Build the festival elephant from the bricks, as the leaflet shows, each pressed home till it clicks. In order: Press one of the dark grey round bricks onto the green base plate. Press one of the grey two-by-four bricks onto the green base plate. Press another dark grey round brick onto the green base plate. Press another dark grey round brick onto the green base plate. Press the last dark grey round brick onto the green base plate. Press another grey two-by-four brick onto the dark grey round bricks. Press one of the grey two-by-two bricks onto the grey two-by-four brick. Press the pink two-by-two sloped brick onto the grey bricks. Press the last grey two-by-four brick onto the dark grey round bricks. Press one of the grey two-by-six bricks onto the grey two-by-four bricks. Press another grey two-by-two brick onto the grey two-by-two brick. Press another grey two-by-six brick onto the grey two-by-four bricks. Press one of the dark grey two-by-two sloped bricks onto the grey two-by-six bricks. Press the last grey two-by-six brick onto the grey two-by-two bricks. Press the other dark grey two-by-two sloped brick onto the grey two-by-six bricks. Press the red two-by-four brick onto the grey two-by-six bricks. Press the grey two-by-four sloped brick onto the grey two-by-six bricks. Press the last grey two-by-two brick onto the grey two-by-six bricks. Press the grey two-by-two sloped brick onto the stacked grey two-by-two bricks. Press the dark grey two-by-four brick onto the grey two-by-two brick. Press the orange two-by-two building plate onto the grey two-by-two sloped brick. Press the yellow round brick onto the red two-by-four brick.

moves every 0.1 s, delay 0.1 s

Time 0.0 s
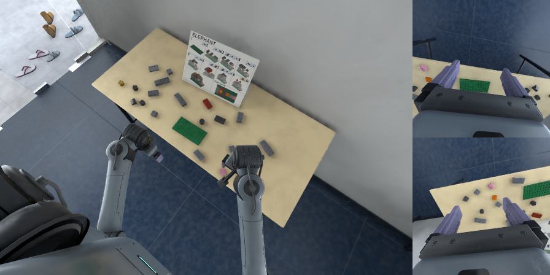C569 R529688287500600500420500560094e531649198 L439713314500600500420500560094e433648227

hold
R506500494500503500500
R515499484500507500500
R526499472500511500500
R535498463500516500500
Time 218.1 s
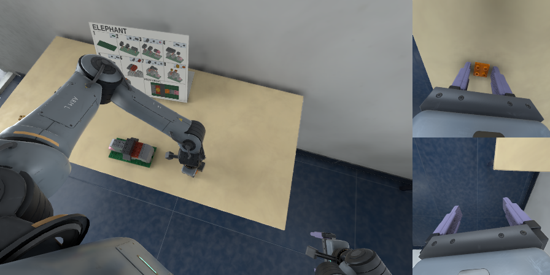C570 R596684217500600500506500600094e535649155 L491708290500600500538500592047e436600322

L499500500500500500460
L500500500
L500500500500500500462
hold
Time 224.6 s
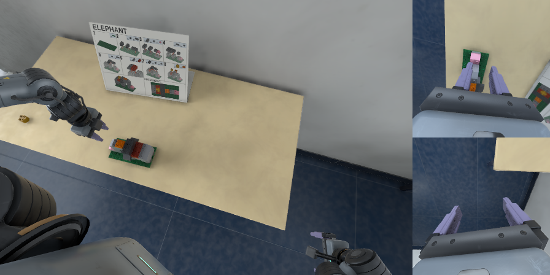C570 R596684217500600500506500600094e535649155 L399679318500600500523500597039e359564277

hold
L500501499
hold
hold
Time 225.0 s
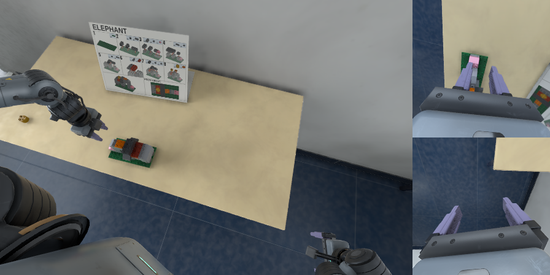C570 R596684217500600500506500600094e535649155 L399681318500600500523500597039e359564277

B500501501
B503506509
B506516524
B510527541
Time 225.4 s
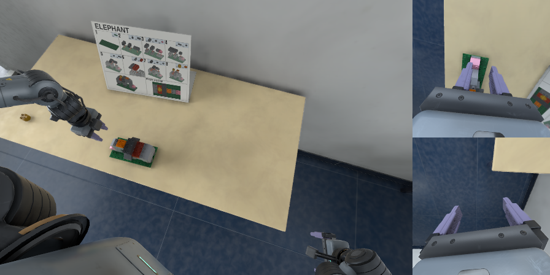C569 R591687224500600500505500600094e530652162 L392684323500600500522500598039e353567282

B513535554
B514540562
B514542565
B514541563
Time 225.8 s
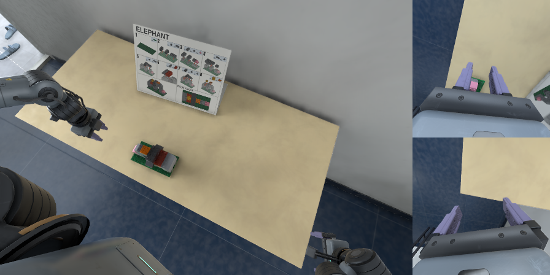C569 R584684238500600500499500600094e528649168 L380681325500600500516500599039e346564282

B513536555
B510527543
B506516528
B502505512
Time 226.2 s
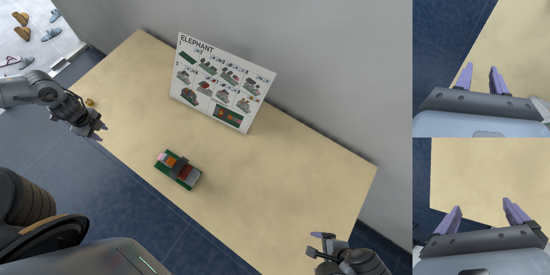C569 R590686223500600500505500600094e530651160 L391682323500600500522500598039e353566280

hold
hold
hold
hold
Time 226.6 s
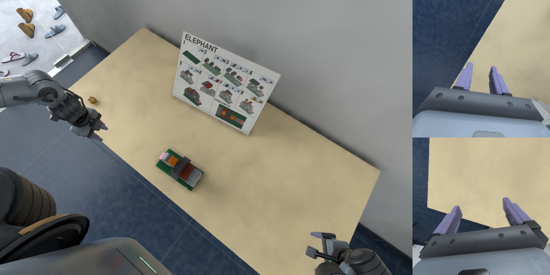C568 R590684223500600500508500600094e527650162 L395681328500600500525500597039e354564288

hold
hold
L494503510500501500508
L486506521500502500500
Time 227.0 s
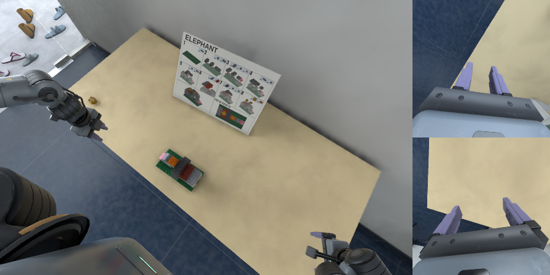C568 R590684223500600500508500600094e527650162 L393682331500600500526500597039e355565289

L479508532500502500500
L475511540500503500500
L473512544500503500500
L472512545500503500500
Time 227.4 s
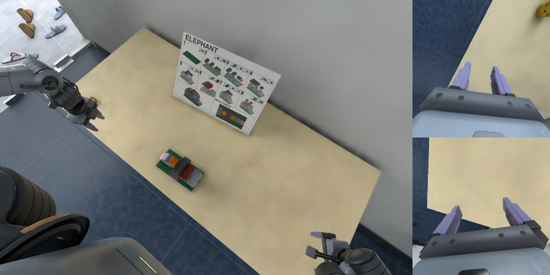C568 R590684223500600500508500600094e527650162 L384687346500600499529500596047e359567297

L472512545501504500500
L472512544501504501500
L471512544500503501500
L471513544500503500500
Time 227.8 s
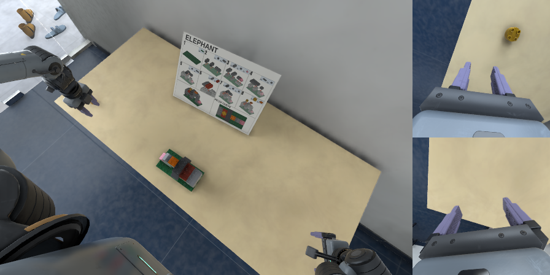C568 R590684223500600500508500600094e527650162 L370693369501600499535501594047e370573310

L473513541501503500500
L477512536501503501500
L485512524e532525519
L492513513e522520510
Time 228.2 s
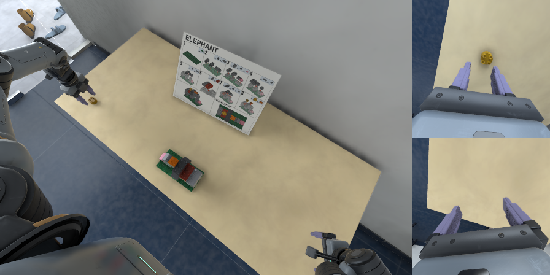C568 R590684223500600500508500600094e527650162 L362698382500600499539500592047e385584322

L495511506
L497508501
hold
L500501500500501500500
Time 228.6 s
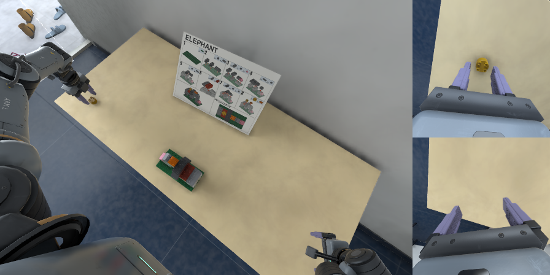C568 R590685223500600500508500600094e527650162 L361701383500600500539500592047e389589323

hold
hold
L500500500
hold
L500502501
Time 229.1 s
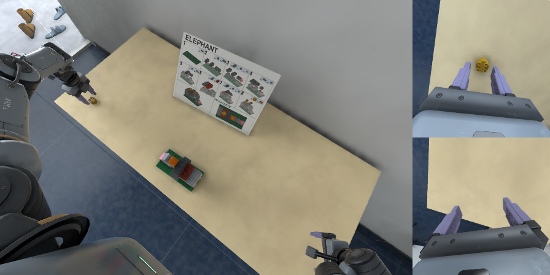C568 R590685223500600500508500600094e527650162 L361701383500600500539500592047e389589323

L501507501501499500500
L501511501
L500513500
L500511500500500500460
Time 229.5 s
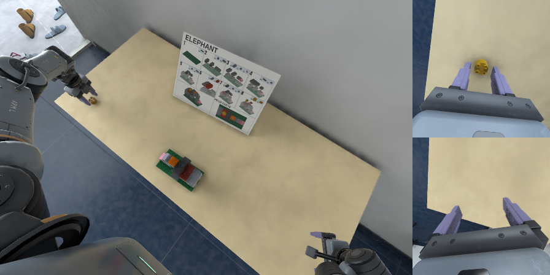C568 R590685223500600500508500600094e527650162 L361705383500600500539500592047e392594322

L500506500500500500460
L500502500500500500460
L499500501
L499500501500500500461
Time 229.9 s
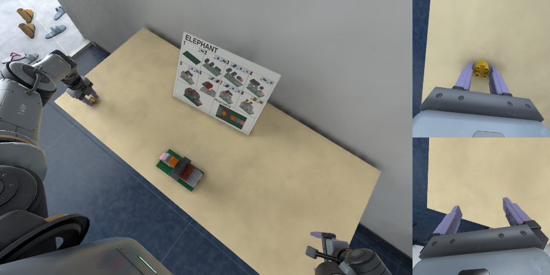C568 R590685223500600500508500600094e527650162 L361707383500600500538500592031e393596322

L500500500
hold
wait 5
L501500499
hold
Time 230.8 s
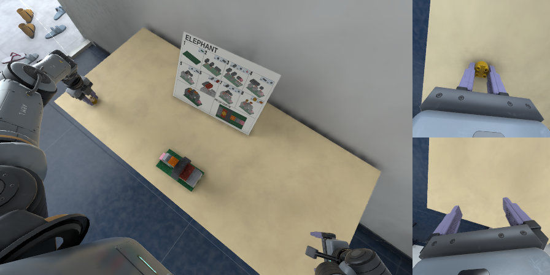C568 R590685223500600500508500600094e527650162 L361707383500600500538500592030e393596322

hold
hold
L501492499
L505484496500501501500
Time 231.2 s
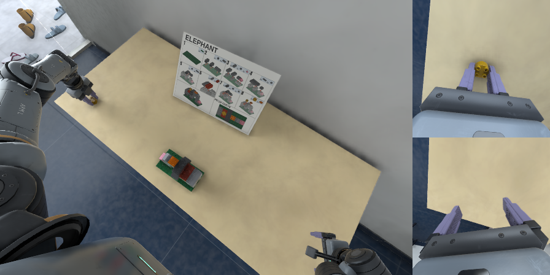C568 R590685223500600500508500600094e527650162 L362707383500600500539500592030e391594322

L516483487
L530485477499501500500
L540487470499502499500
L546488466500503499500
